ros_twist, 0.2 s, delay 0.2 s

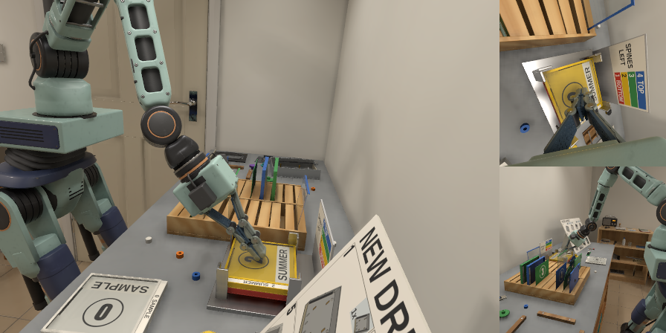R 593 -249 866, 65 2 -76, 76 2 65, 0. Base. Camera 628 -742 1178, -11 95 -29, 99 14 7

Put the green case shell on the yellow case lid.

twist: {linear: {x: -0.004, y: 0.135, z: 0.170}, angular: {x: -0.43, y: -0.04, z: 1.35}}
gripper: {position: 0.020}
cmd_vel: {linear: {x: 0.000, y: 0.000}, angular: {z: 0.00}}
